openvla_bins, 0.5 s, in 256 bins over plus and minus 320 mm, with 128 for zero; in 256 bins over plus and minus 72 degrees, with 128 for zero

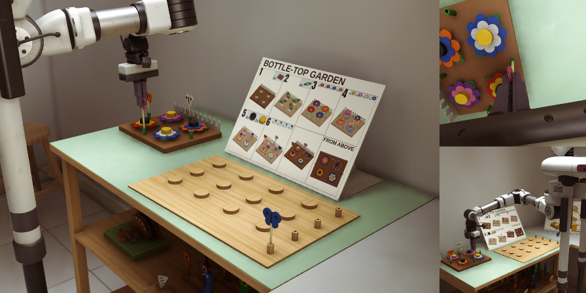R -238 -137 1638, 5 94 33, -77 25 -58, 3. Base. Camera 601, 0 -93 -37

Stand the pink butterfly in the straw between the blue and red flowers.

130 128 128 128 128 128 0 128 128 128
